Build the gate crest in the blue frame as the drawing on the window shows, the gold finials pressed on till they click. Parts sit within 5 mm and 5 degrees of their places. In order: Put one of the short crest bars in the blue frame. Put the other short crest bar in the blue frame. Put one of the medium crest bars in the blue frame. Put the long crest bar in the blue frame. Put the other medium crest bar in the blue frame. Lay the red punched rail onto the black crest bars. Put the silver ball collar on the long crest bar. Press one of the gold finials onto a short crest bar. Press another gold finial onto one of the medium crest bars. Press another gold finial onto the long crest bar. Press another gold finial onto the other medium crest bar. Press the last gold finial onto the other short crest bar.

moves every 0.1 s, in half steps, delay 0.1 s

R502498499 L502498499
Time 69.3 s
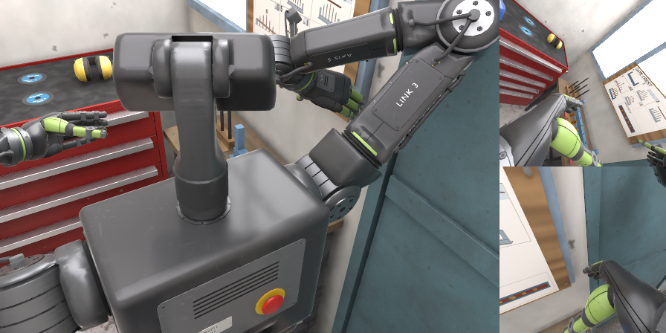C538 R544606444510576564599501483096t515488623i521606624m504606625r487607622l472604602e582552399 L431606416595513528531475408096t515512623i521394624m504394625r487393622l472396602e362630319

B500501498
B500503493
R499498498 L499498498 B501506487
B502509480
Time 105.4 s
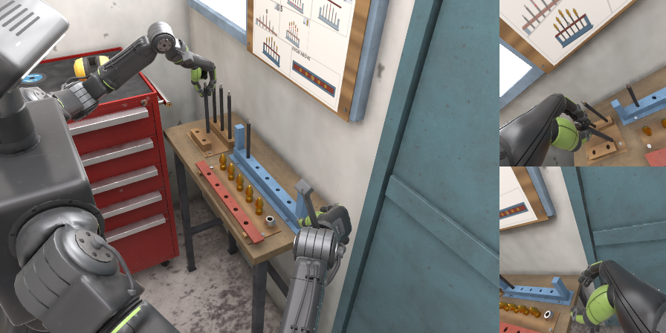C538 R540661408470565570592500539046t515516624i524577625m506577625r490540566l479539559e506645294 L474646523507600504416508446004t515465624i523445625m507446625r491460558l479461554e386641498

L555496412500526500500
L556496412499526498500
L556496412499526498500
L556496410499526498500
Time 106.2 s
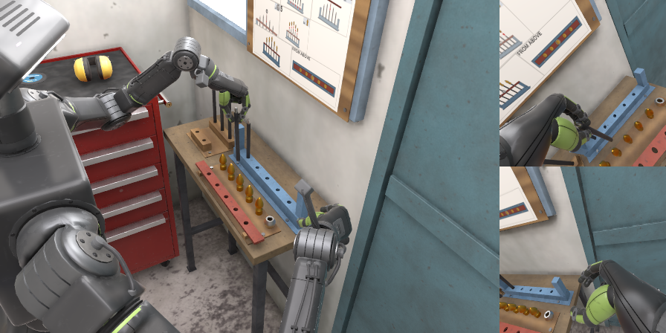C538 R540661408470565570592500539046t515516624i524577625m506577625r490540566l479539559e506645294 L497646487508600502402508480004t515465624i523445625m507446625r491460558l479461554e411646493

L556498416499526498500
L558500420499526498500
L559502428499524498500
L560506441501518497500
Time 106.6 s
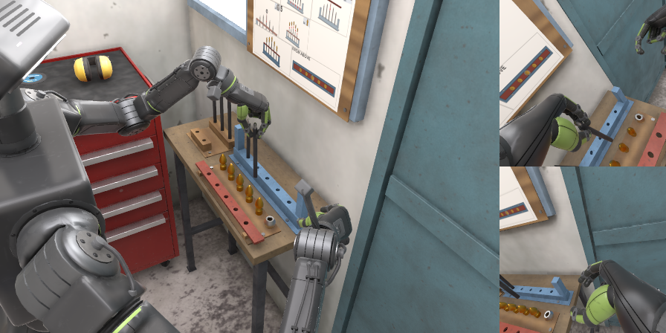C538 R540661408470564570592500539046t515516624i524577625m506577625r490540566l479539559e506645294 L510647469509600500400509499004t515465624i523445625m507446625r491460558l479461554e425646487

L561510453
L556514468
L551518481
L543520493
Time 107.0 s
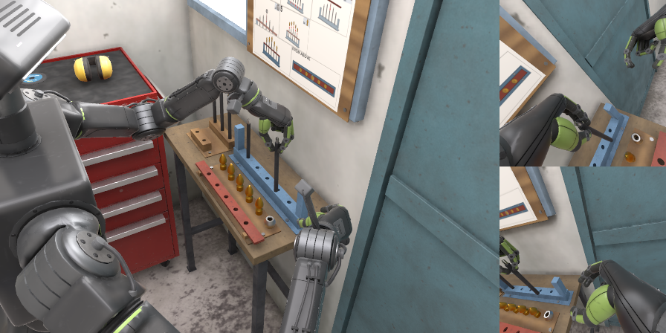C538 R540661408470564570592500539046t515516624i524577625m506577625r490540566l479539559e506645294 L524650459509600500401509505004t515465624i523445625m507446625r491460558l479461554e435646480

L532520500
L520514502
L510510502
L503506503
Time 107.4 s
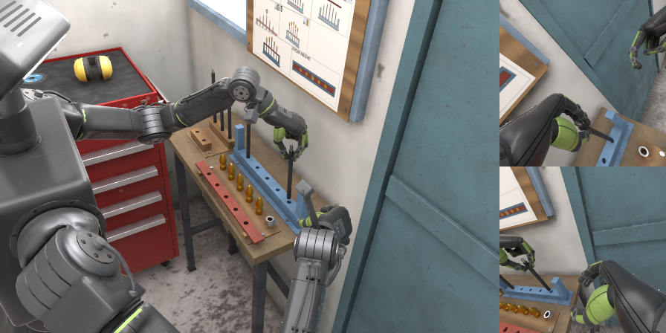C538 R540661408470564570592500539046t515516624i524577625m506577625r490540566l479539559e506645293 L531654459509600500401509505004t515465624i523445625m507446625r491460558l479461554e438646478

L499504503
L498500501
hold
hold
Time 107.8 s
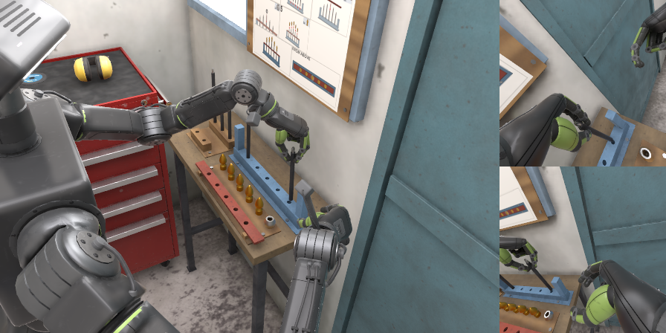C538 R540661408470564570592500539046t515516624i524577625m506577625r490540566l479539559e506645293 L531655459510600500401510505004t515465624i523445625m507446625r491460558l479461554e438646478

hold
hold
hold
hold
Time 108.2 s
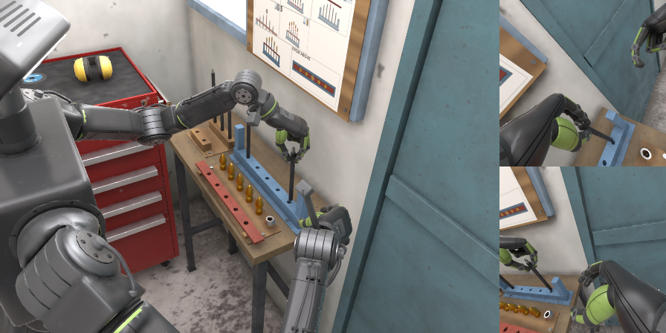C538 R540661408470564570592500539046t515516624i524577625m506577625r490540566l479539559e506645293 L531655459510600500401510505004t515465624i523445625m507446625r491460558l479461554e438646478

hold
hold
L494498502
hold
hold
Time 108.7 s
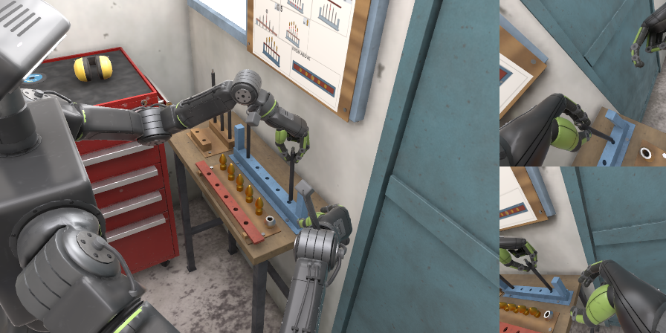C538 R540661408470564570592500539046t515516624i524577625m506577625r490540566l479539559e506645293 L531655459510600500401510505004t515465624i523445625m507446625r491460558l479461554e437647478

hold
L496498502
L494500502
L494502502
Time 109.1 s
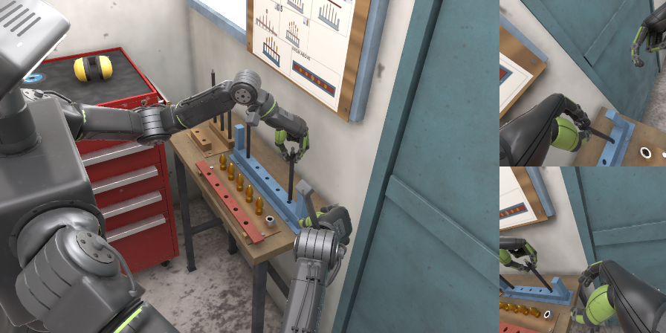C538 R540661408470564570592500539046t515516624i524577625m506577625r490540566l479539559e506645294 L531656460510600500401510505004t515465624i523445625m507446625r491460558l479461554e437647478

L494504502
L494506502
L494508500
L496508500
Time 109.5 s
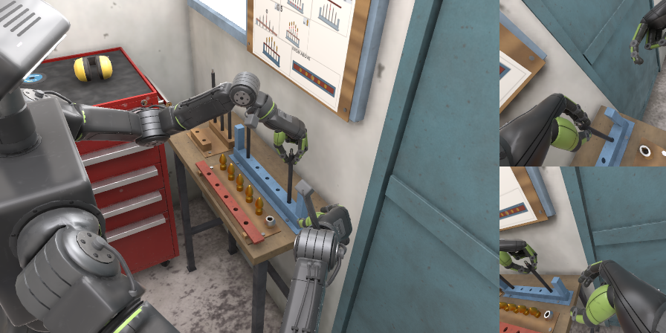C538 R540661408470564570592500539046t515516624i524577625m506577625r490540566l479539559e506645294 L530658460510600500401510505004t515465624i523445625m507446625r491460558l479461554e436648478

L496508500
L498506501
L498502501
hold
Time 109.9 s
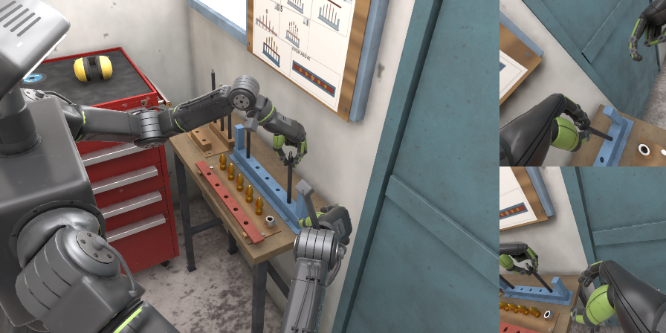C538 R540661408470564570592500539046t515516624i524577625m506577625r490540566l479539559e506645294 L530660460510600500401510505004t515465624i523445625m507446625r491460558l479461554e435649478

hold
hold
L502506499
L508514499
L506520498
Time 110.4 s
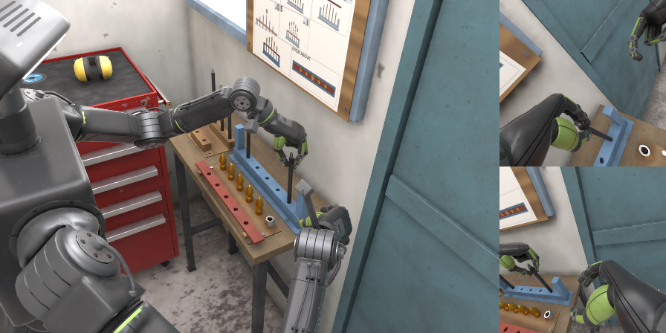C538 R540661408470564570592500539046t515516624i524577625m506577625r490540566l479539559e506645294 L531662460510600500401510505004t515464624i523445625m507446625r491460558l479461554e436649477

L500520500
L498522501
L496520502
L496512500
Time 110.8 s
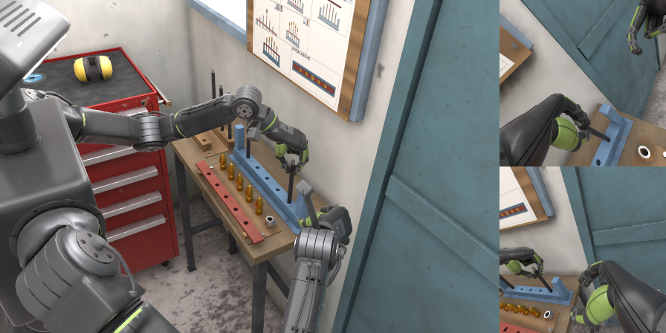C538 R540661408470564570592500539046t515516624i524577625m506577625r490540566l479539559e506645294 L532667460510600500401510505004t515464624i523445625m507446625r491460558l479461554e434652476

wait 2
L498500501
Lt500495499i499503499m500503499l500501501
Lt500498500i500501500m500501500l500501500
L498498501t500501500i500499500m500499500l500499500
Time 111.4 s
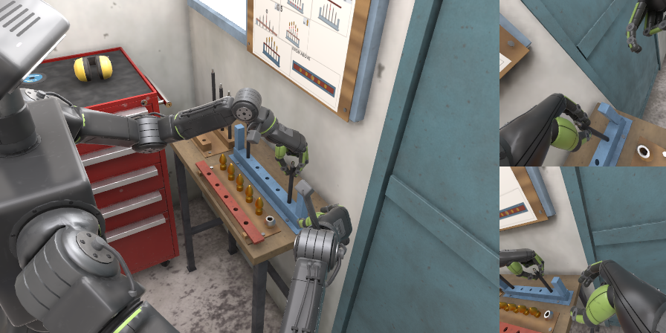C538 R540661408470564570592500539046t515516624i524577625m506577625r490540566l479539559e506645294 L532667460510600500401510505006t515465625i523444626m507446626r491460558l479462554e434652476

L498496501t500503500i500497500m500497500l500499500
Lt500505500i500495500m500495500
Lt500510500i501488500m500487500r500500502l500500502
Lt500506500i500491500m500490500r499499505l500500503
Lt500502500i500495500l500500503
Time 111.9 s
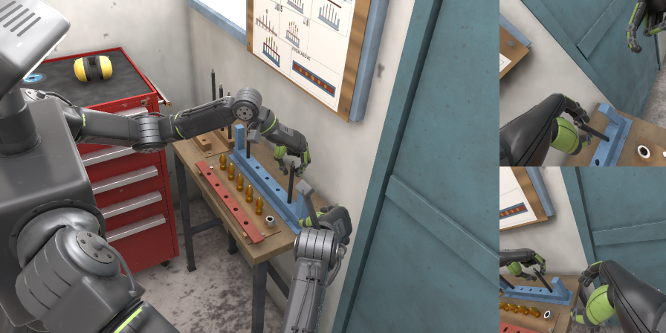C538 R540661408470564570592500539046t515516624i524577625m506577625r490540566l479539559e506645294 L532667460510600500401510505024t515474624i524434626m507435626r490460560l479461556e435652476

Lr500500504l500499503
Lr500501503l501500502
Lr500500502
Lr500500502l500500501
L496492502l500500501
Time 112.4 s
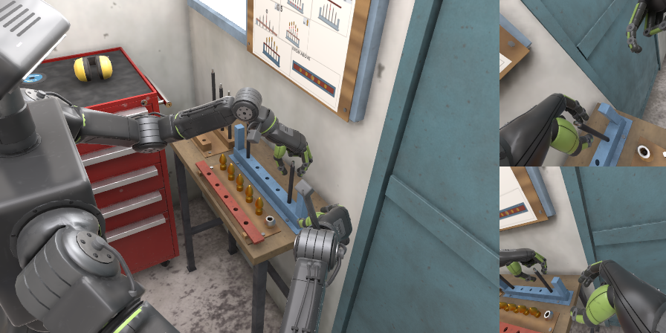C538 R540661408470564570592500539046t515516624i524577625m506577625r490540566l479539559e506645294 L532667460510600500401510505025t515473624i524433626m507433626r490460565l479461559e435652476

L496468502
L496442502
L492428512500496500500
L482428529498488501500
